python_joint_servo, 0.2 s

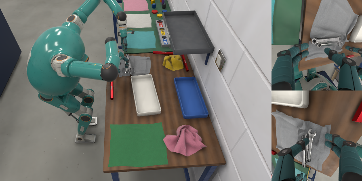R joints 123 62 -78 131 87 -82 -98, 423 -78 48, 26 7 -96, -93 -26 -27, 42, tips 0 -29 145, 12 30 147, -12 30 146. L joints 136 83 -102 123 -64 50 -21, 449 115 66, 7 -46 -89, 16 -87 46, 43, tips 0 30 145, 12 -30 146, -12 -30 146. Torso joints 368. Base. Camera 460 -1210 1045, 3 68 -74, 100 -6 -1
right.servo_j([2.143, 1.089, -1.357, 2.293, 1.522, -1.433, -1.714])
right.gripper.move(0.042)
right.move_thumb(0.000, -0.029, 0.145)
right.move_index(0.012, 0.030, 0.147)
right.move_middle(-0.012, 0.030, 0.146)
left.servo_j([2.369, 1.449, -1.786, 2.154, -1.115, 0.878, -0.360])
left.gripper.move(0.043)
left.move_thumb(0.000, 0.030, 0.145)
left.move_index(0.012, -0.030, 0.146)
left.move_middle(-0.012, -0.030, 0.146)
torso.move(0.368)
base.move(0.000, 0.000, 0.000)

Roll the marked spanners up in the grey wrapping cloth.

right.servo_j([2.152, 1.114, -1.360, 2.294, 1.540, -1.422, -1.752])
right.gripper.move(0.043)
right.move_thumb(0.000, -0.030, 0.145)
right.move_index(0.012, 0.029, 0.147)
right.move_middle(-0.012, 0.029, 0.146)
left.servo_j([2.337, 1.435, -1.745, 2.089, -1.022, 0.942, -0.593])
left.gripper.move(0.042)
left.move_thumb(0.000, 0.031, 0.145)
left.move_index(0.012, -0.031, 0.146)
left.move_middle(-0.012, -0.031, 0.146)
torso.move(0.364)
